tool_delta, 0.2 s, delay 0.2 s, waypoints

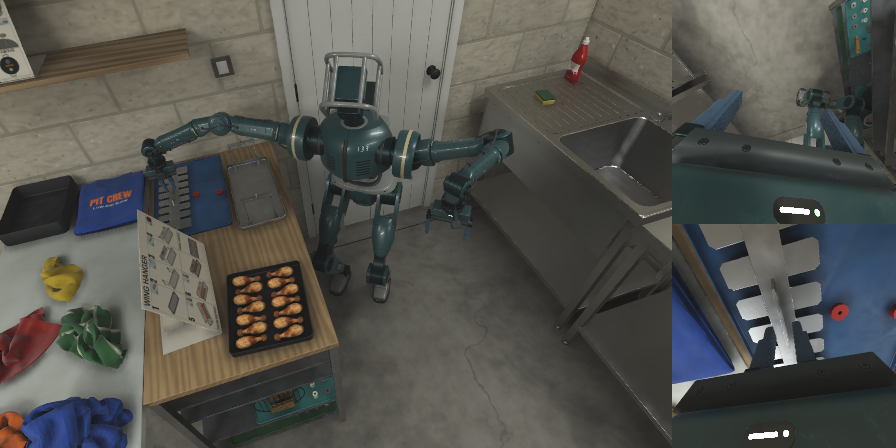R -790 1102 1274, 0 100 0, 95 0 30, 24. L 304 972 839, 0 100 0, -94 0 33, 110. Base. Camera 1998, -4 73 68, 100 6 0

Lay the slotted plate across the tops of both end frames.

R501498536500500501500 L500500500 B500500500
